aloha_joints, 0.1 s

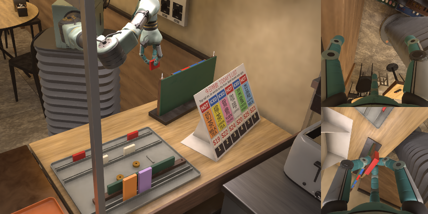R joints 97 55 -69 123 -130 138 59, 406 -261 325, 10 0 -99, -75 66 -8, 12, tips 0 -17 146, 10 8 145, -11 7 145. L joints -25 130 34 142 -85 75 -45, 299 261 288, 0 0 -100, 0 -100 0, 142, tips 0 82 147, 71 -41 147, -71 -41 147. Torso joints 455. Base. Camera 525 -1626 974, -5 84 -54, 100 9 5
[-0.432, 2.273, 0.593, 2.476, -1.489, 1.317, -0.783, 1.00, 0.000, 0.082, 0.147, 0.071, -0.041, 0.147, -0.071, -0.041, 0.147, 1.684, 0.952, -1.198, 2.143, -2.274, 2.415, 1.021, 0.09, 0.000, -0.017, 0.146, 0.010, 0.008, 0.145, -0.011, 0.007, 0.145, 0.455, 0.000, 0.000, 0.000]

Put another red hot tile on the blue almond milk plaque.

[-0.432, 2.273, 0.592, 2.477, -1.489, 1.317, -0.783, 1.00, 0.000, 0.082, 0.147, 0.071, -0.041, 0.147, -0.071, -0.041, 0.147, 1.683, 0.752, -1.236, 2.012, -2.336, 2.388, 1.075, 0.00, 0.000, -0.012, 0.144, 0.008, 0.005, 0.144, -0.009, 0.005, 0.143, 0.455, 0.000, 0.000, 0.000]
